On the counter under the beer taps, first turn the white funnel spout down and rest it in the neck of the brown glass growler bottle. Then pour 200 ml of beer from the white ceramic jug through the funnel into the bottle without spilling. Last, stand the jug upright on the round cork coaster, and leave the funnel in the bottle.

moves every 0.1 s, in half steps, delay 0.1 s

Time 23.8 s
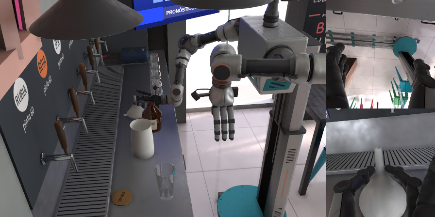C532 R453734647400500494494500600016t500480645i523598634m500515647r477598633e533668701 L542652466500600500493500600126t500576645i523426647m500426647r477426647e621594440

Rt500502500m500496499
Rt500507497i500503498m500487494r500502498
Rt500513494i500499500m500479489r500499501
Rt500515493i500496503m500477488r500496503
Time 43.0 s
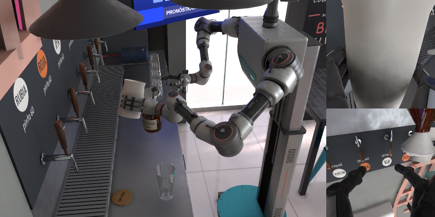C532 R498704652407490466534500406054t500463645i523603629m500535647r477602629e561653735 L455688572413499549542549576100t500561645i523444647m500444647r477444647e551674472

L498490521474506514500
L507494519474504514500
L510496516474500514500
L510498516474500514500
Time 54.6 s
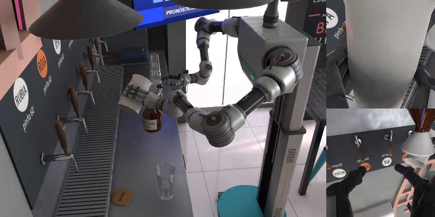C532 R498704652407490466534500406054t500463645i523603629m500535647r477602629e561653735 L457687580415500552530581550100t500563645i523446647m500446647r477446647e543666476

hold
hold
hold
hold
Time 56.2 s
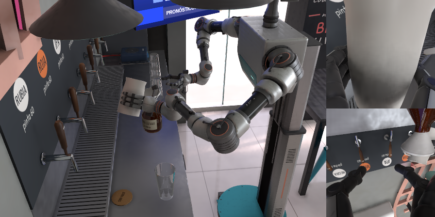C532 R498704652407490466534500406054t500463645i523603629m500535647r477602629e562653735 L454688574413499549542552575100t500563645i523446647m500445647r477446647e548672474

L501512455523470498500
L501516449518464502500
L501516446515458505500
L501518443513456505500t500463498i500518500m500518500r500518500e521546527
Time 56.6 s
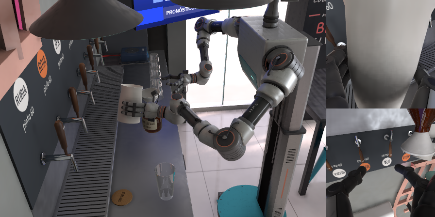C532 R498704652407490466534500406054t500463645i523603629m500535647r477602629e562652735 L453692563404495526523538590100t500563645i523446647m500445647r477445647e555683475

L500518445513456505500
L500516445514456503500
L500516445515456505500
L500516445514456506500
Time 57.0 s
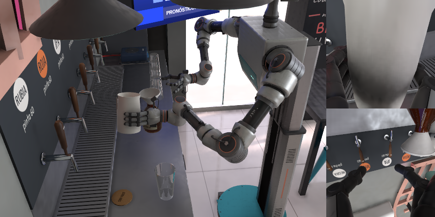C532 R498704652407490466534500406054t500463645i523603629m500535647r477602629e561652735 L453696549401491493491527596100t500563644i523446647m500445647r477445647e559693482

L500518445514456503500
L498518443514458503500
L497516445514458503500e491516545
L497514445514456503500e485510548
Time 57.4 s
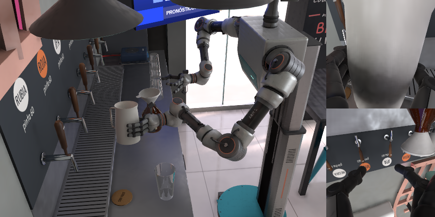C532 R498704652407490466534500406054t500463645i523603629m500535647r477602629e561652735 L452701535408492461460516590100t500563644i523446647m500445647r477445647e561700491

L497514445514456503500e483508549
L497516445514458503500e482504548
L497516442514460503500e481498543
L497520436511464503500e482496531
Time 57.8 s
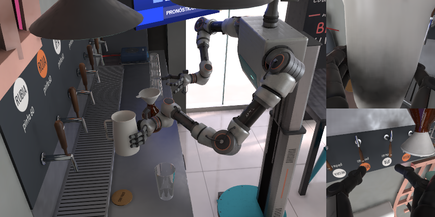C532 R498704652407490466534500406054t500463645i523603629m500535647r477602629e561653735 L451705522426496433433505574100t500563644i523446647m500445647r477445647e558702501

L497524433507472502500e488496514
L497528425506482500500e497496494
L499534418504488502500e506496477
L499540412e512498466
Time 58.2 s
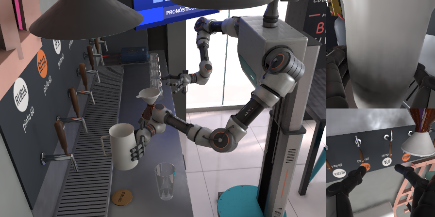C532 R498704652407490466534500406054t500463645i523603629m500535647r477602629e561652735 L451712505440499420420500560100t500562644i523446647m500445647r477445647e556701504

L499542412e516500462
L500544422e515500469
L499546435501500499500e510500479
L500544453e506500492
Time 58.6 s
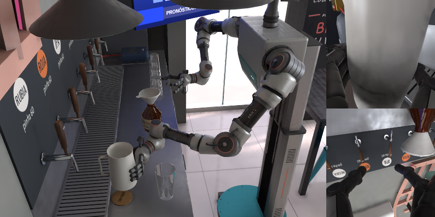C532 R498704651407490466534500406054t500463645i523603629m500535647r477602629e561652735 L450722486441499419419500559100t500562644i523446647m500445647r477445647e559701498

L501542472e500500503
L502536487
L501528499
L501518501
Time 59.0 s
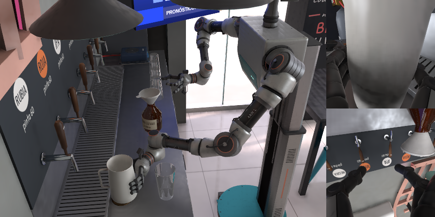C532 R498704652407490466534500406054t500463645i523603629m500535647r477602629e561652735 L450732481441500419419500559100t500562644i523446647m500445647r477445647e559701498

L501510501
hold
hold
hold
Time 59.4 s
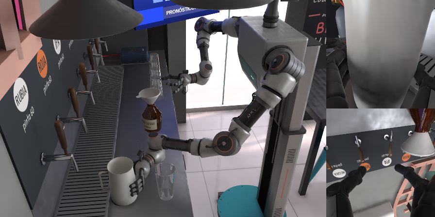C532 R498704652407490466534500406054t500463645i523603629m500535647r477602629e561652735 L450734481441500419419500559100t500562644i523446647m500445647r477445647e558701500

L500498500
L500502500
L500502500
L501502501
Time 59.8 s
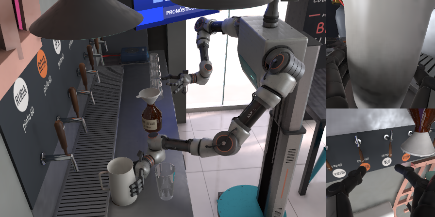C532 R498704652407490466534500406054t500463645i523603629m500535647r477602629e561652735 L450735481441500419419500559100t500562644i523446647m500445647r477445647e558701500

L501504501
L501504501
hold
L500498500
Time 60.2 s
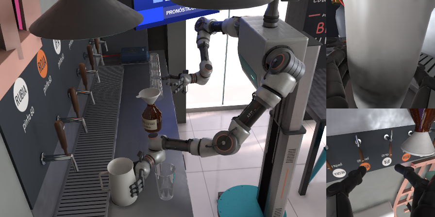C532 R498704652407490466534500406054t500463645i523603629m500535647r477602629e561652735 L450735481441500419419500559100t500562644i523446647m500445647r477445647e558701501

hold
hold
hold
hold
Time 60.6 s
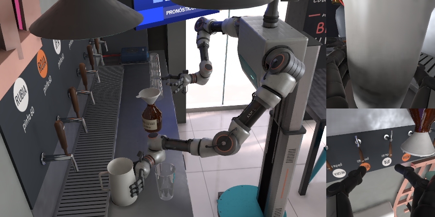C532 R498704652407490466534500406054t500463645i523603629m500535647r477602629e561652735 L450735481441500419419500559100t500562644i523446647m500445647r477445647e558701500

hold
L500500500t500474501i500513500m500513500r500513500
Lt500492501i500504500m500504500r500504500
Lt500501500i500499500m500499500r500499500
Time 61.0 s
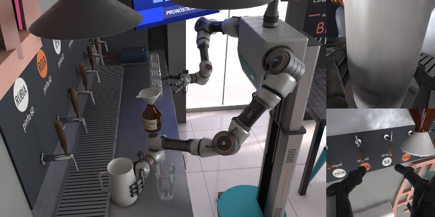C532 R498704652407490466534500406054t500463645i523603629m500535647r477602629e561652735 L450735481441500419419500559100t500563644i523446647m500445646r477445646e558701500

Lt500501500i500499500m500499500r500499500
Lt500502500i500498500m500498500r500498500
Lt500502500i500498500m500498500r500498500
Lt500504500i500494500m500494500r500494500
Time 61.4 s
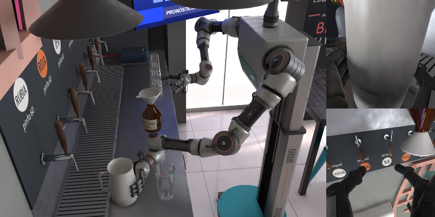C532 R498704652407490466534500406054t500463645i523603629m500535647r477602629e561652735 L450735481441500419419500559105t500565644i523443646m500443646r477443646e558701500

Lt500508500i500489500m500489500r500489500
Lt500506502i500490501m500490501r500490501
Li500492500m500492500r500492500
Lt500503501i500494500m500495500r500495500
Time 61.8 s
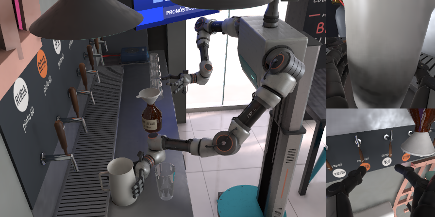C532 R498704652407490466534500406054t500463645i523603629m500535647r477602629e561652735 L450735481441500419419500559123t500572644i523433647m500432647r477432647e558701500

Lt500501500
hold
hold
L501500501
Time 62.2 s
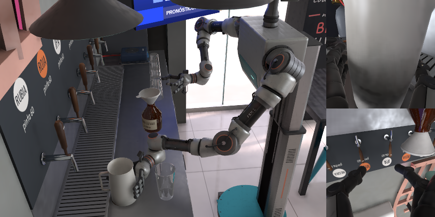C532 R498704652407490466534500406054t500463645i523603629m500535647r477602629e561652735 L450735481441500419419500559126t500573645i523428647m500428646r477428646e558701500

L504496507
L510492513
L515488522
L522480532
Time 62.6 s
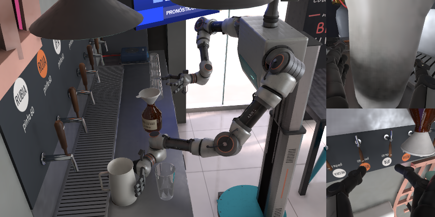C532 R498704652407490466534500406054t500463645i523603629m500535647r477602629e561652735 L451734483441500419419500559126t500573645i523428647m500428646r477428646e559702500

L529474544
L536472552
L538468557e521512496
L541468560e518512499
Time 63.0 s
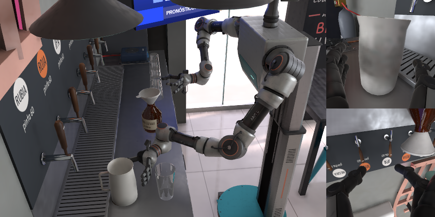C532 R498704652407490466535500406054t500463645i523603629m500535647r477602629e561652735 L459728493441501419419500559126t500573645i523428647m500428646r477428646e564705499

L537472553499500501500e515512505
L532478545e513510507
L522482532e507506507
L514490520
